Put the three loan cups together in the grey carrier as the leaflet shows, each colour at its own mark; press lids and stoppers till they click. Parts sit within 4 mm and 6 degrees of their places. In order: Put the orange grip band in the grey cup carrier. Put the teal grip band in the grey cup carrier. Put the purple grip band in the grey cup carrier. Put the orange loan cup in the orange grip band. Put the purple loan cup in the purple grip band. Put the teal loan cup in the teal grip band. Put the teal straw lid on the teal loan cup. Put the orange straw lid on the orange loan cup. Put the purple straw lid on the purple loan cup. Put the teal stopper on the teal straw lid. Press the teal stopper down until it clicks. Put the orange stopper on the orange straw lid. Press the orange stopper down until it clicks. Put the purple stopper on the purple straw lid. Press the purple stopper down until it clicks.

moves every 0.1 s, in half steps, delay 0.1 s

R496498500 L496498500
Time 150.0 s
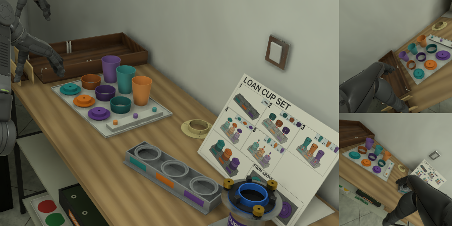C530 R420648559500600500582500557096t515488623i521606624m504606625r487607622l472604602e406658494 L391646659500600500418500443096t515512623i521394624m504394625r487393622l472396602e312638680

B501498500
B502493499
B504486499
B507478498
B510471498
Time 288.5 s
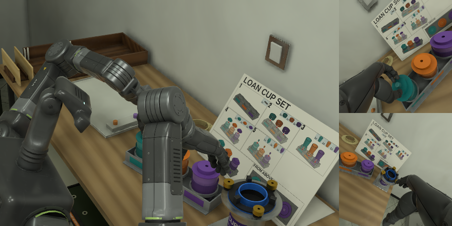C530 R527648459500600500587500550096t515488623i521606624m504606625r487607622l472604602e508658395 L502685557500600500417500443026t515474625i524433625m506433625r490460565l478460558e430654601

L502480506
L511482511
L519488515l500501501
L519496515
L511502511
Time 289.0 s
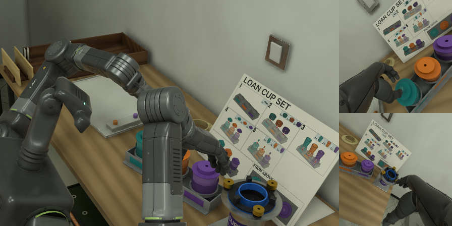C530 R527648459500600500587500550096t515488623i521606624m504606625r487607622l472604602e508658395 L505682559500600500417500444026t515474625i524433625m506433625r490460566l479461560e430653600

L502506506
L498510502
L498512502
L498518502
L500524502
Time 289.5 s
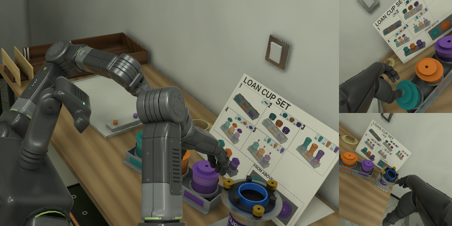C530 R527648459500600500587500550096t515488623i521606624m504606625r487607622l472604602e508658395 L506683560501600500417500444026t515474624i524433625m506433625r490460566l478461560e431654601

L500528504
L500530504
hold
hold
Lt500501501
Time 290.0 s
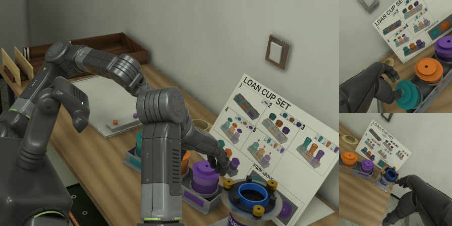C530 R527648459500600500587500550096t515488623i521606624m504606625r487607622l472604602e508658395 L506683559500600499417500444025t515473624i524433625m506433625r490460566l478461560e431654601

hold
hold
L498512504t501508501i500493500m500493500
L498496504t501512501i500492500m500492500
L496476504t500513501
L488462507t500511501m500497500
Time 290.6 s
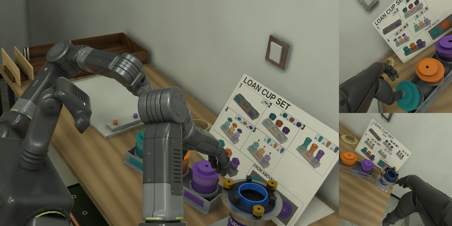C530 R527649459500600500587500550096t515488623i521606624m504606625r487607622l472604602e508658396 L506683560499600499418499443035t516477624i524427625m506427625r490460566l478461560e431655601

L469462526t500501500e468488508
L453478550t500497500e447502527
L442500571t500496499
L434516581
L430528586
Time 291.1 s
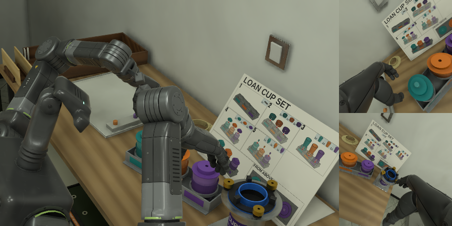C530 R527648459500600500587500550096t515488623i521606624m504606625r487607622l472604602e508658395 L497678571500600500417500444043t516483624i524425625m506425625r490460566l478461560e422654605

L430530586
L430534584e410550533
L432540580
L438546573
L445550565
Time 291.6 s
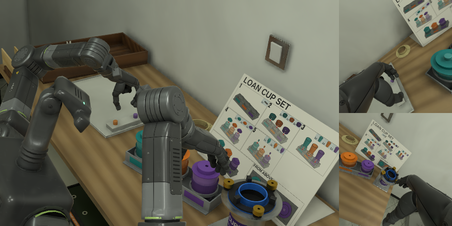C530 R527648459500600500587500550096t515488623i521606624m504606625r487607622l472604602e508658395 L480687593501600500417500444043t516482624i524425625m506425625r490460566l478461560e399668616

L459548550
L468544538
L479534523
L487524513
L494512506
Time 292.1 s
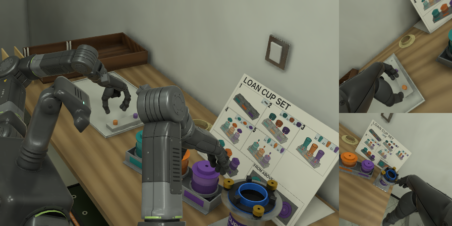C530 R527648460500600500587500550096t515488623i521606624m504606625r487607622l472604602e508658395 L472698603500600500417500444043t516482624i524425625m506425625r490460566l478461560e384680618

hold
L498500500
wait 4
L500500498
hold
hold
